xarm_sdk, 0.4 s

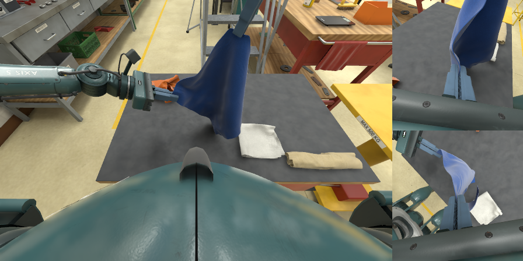R 456 -93 1174, 0 31 -95, 85 -50 -17, 3. L 458 72 985, 25 -85 -46, -97 -25 -7, 2. Base. Head 0 54. Camera 102 0 1299, 58 0 -81, 0 -100 0
right.set_servo_cartesian([455.9, -93.3, 1174.2, -170.0, -15.4, 56.5])
right.set_gripper_position(21)
left.set_servo_cartesian([458.4, 71.7, 985.4, -172.0, -62.1, -82.7])
left.set_gripper_position(15)
base.move(0.0, 0.0, 0.0)
head.move(0.1, 54.4)

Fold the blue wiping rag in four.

right.set_servo_cartesian([438.9, -99.0, 1163.3, -170.3, -19.9, 62.8])
right.set_gripper_position(43)
left.set_servo_cartesian([443.3, 96.5, 1008.9, -173.2, -51.7, -84.3])
left.set_gripper_position(17)
base.move(0.0, -0.1, 0.0)
